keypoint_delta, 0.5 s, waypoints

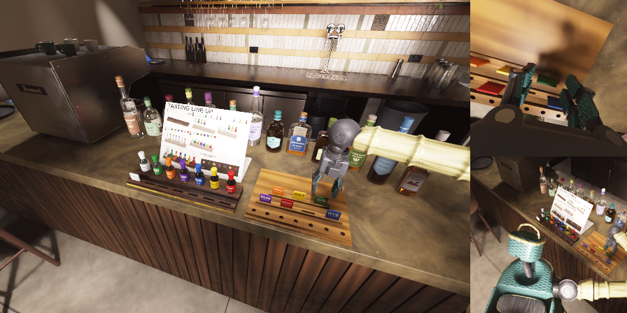R 327 531 529, 0 100 0, 95 0 -32, 58. Base. Head -16 36. Camera 618, 0 59 81, 100 0 0

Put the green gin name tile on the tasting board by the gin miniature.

R500534499500500501500501501 B500500500
